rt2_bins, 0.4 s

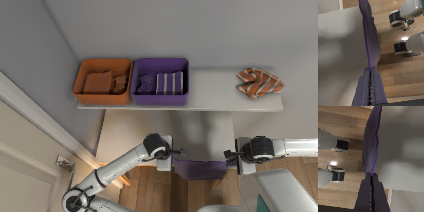R 330 -1 1006, 9 17 -98, 100 -1 9, 3. L 331 227 1006, 9 -24 -97, -100 0 -9, 3. Base. Camera 61 202 1923, 51 11 -86, 6 -99 -8

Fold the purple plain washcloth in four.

0 138 128 103 128 120 128 245 139 128 102 128 120 128 245 128 128 128
